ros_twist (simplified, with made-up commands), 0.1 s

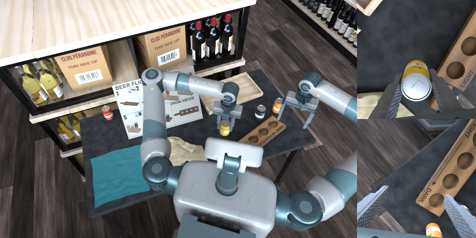R 580 -239 162, -1 0 -100, 20 98 0, 110. L 492 66 122, 0 0 -100, 2 -100 0, 50. Base. Camera -277 -1 1205, 56 23 -80, 29 -95 -7

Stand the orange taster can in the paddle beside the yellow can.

right_twist: {linear: {x: 0.211, y: 0.053, z: -0.034}, angular: {x: -0.01, y: 0.01, z: -0.67}}
right_gripper: {position: 0.110}
left_twist: {linear: {x: -0.055, y: -0.208, z: 0.078}, angular: {x: 0.00, y: 0.00, z: 0.00}}
left_gripper: {position: 0.046}
cmd_vel: {linear: {x: 0.000, y: 0.000}, angular: {z: 0.00}}
